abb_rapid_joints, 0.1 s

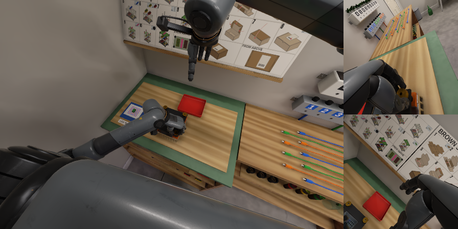R joints 95 44 -62 101 -111 93 -105, 503 49 454, 0 0 -100, 100 0 0, 96, tips 17 -13 122, 29 106 123, 6 107 125, -18 107 121. L joints 3 38 -35 124 48 -66 -25, 411 78 102, 0 -1 -100, -33 94 -1, 18, tips 17 -28 123, 25 -62 124, 6 -64 124, -13 -41 58. Torso joints 772. Base. Head 16 56. Camera 119 20 715, 54 15 -83, 28 -96 0
T_ROB_R: MoveAbsJ [95.4,43.7,-61.9,100.8,-111.3,93.5,-105.3], vmax, fine, tool0;
T_ROB_R: g_MoveTo 96.0;
T_ROB_R: Set_thumb [16.8,-12.7,121.9];
T_ROB_R: Set_index [29.1,106.0,123.5];
T_ROB_R: Set_middle [5.6,107.0,124.6];
T_ROB_R: Set_ring [-18.0,106.8,121.1];
T_ROB_L: MoveAbsJ [2.6,38.2,-35.4,123.9,47.8,-65.5,-24.8], vmax, fine, tool0;
T_ROB_L: g_MoveTo 18.2;
T_ROB_L: Set_thumb [16.6,-28.3,123.3];
T_ROB_L: Set_index [24.9,-62.5,124.3];
T_ROB_L: Set_middle [5.6,-63.6,124.4];
T_ROB_L: Set_ring [-13.4,-41.2,58.0];
Set_torso [772.1];
Set_base [0.0,0.0,0.0];
Set_head [16.0,56.0];

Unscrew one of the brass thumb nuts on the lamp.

T_ROB_R: MoveAbsJ [95.4,43.8,-61.8,101.0,-111.2,93.5,-105.2], vmax, fine, tool0;
T_ROB_L: MoveAbsJ [1.9,37.5,-35.5,124.3,45.6,-65.3,-22.7], vmax, fine, tool0;
T_ROB_L: g_MoveTo 3.6;
T_ROB_L: Set_thumb [18.6,-41.3,119.3];
T_ROB_L: Set_index [24.9,-57.5,122.3];
T_ROB_L: Set_middle [5.6,-57.6,121.4];
T_ROB_L: Set_ring [-13.3,-41.7,56.5];
Set_base [0.1,0.0,0.0];
